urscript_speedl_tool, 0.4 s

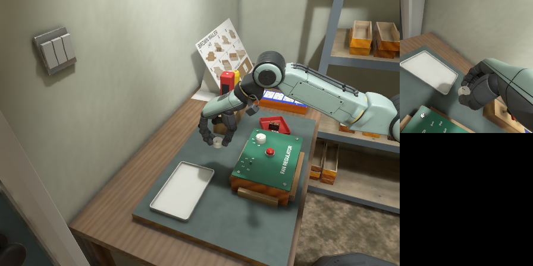R 26 506 641, -1 100 0, -92 -1 39, 23, tips 20 35 148, 31 77 150, 8 78 150, -13 50 69. Base. Camera 649, -3 60 80, 100 6 0

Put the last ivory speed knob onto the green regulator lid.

speedl(in_tool([0.024, -0.202, 0.001, 0.00, 0.00, 0.05]), a=5)
rq_move(237)
set_thumb([0.000, 0.000, 0.000])
set_index([0.000, 0.000, 0.000])
set_middle([0.000, 0.000, 0.000])
set_ring([-0.003, 0.003, -0.003])
set_base([0.000, 0.000, 0.000])
